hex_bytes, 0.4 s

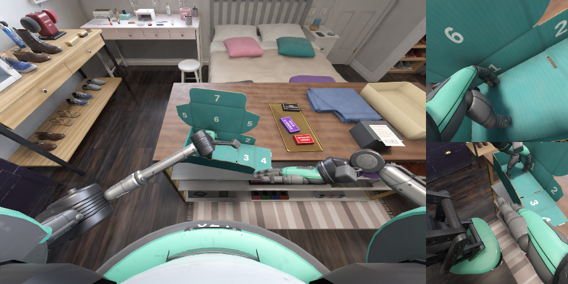R 206 452 111, -27 79 -55, -64 28 71, 28, tips 55 104 74, 26 141 100, 4 153 102, -18 144 98, -40 123 85. L -12 536 347, 0 100 1, -3 1 -100, 71, tips 16 -4 124, 24 -90 125, 6 -90 125, -10 -40 66, -21 -39 60. Base. Head 0 52. Camera 1373, 0 81 58, 100 0 0

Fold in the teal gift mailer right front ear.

996AEFA706D584F9A6B838008008007FB7DB8368008008008008008008008008008047F77F08048047F74737F37FA809800800800800800800800800800800800800800800800800800
